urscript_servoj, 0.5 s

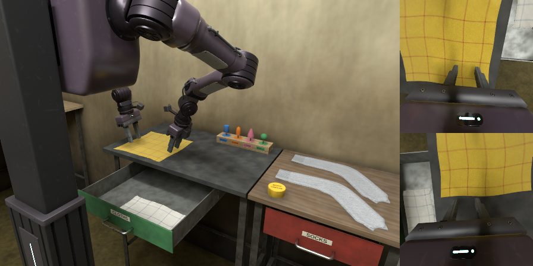R joints 60 22 -95 79 -51 -11 47, 453 16 846, 1 35 -94, 100 1 2, 40. L joints 29 49 -50 88 -66 -24 16, 447 233 843, 7 -21 -98, -100 1 -8, 40. Torso joints 857. Base. Camera -430 -634 1327, 80 48 -36, 51 -86 1
servoj([1.0497, 0.3860, -1.6510, 1.3744, -0.8850, -0.1951, 0.8247]) # right
rq_move(161) # right
servoj([0.5128, 0.8535, -0.8797, 1.5386, -1.1500, -0.4268, 0.2727]) # left
rq_move(163) # left
set_torso([0.857])
set_base([0.000, 0.000, 0.0000])

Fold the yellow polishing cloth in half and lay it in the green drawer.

servoj([1.0782, 0.1436, -1.6372, 0.9929, -0.9079, -0.0533, 0.7362]) # right
servoj([0.7255, 0.6788, -0.9364, 1.1697, -1.2820, -0.4656, 0.1990]) # left
